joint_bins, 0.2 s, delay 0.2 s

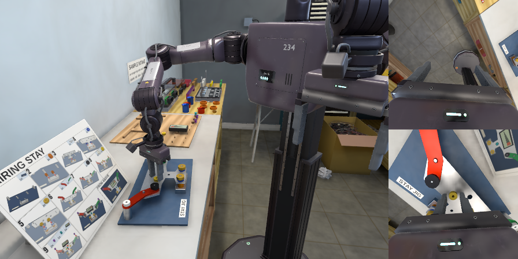R joints 82 50 -104 97 -71 -8 129, 462 -247 937, 0 0 -100, 14 -99 0, 31. L joints -25 137 34 104 -77 40 134, 460 304 1248, 0 0 -100, 0 -100 0, 110. Torso joints 851. Base. Camera 880 429 1441, -62 -69 -39, -74 67 -2

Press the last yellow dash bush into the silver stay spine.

131 156 130 148 124 127 120 80 128 128 128 128 128 128 128 255 128 128 128 128
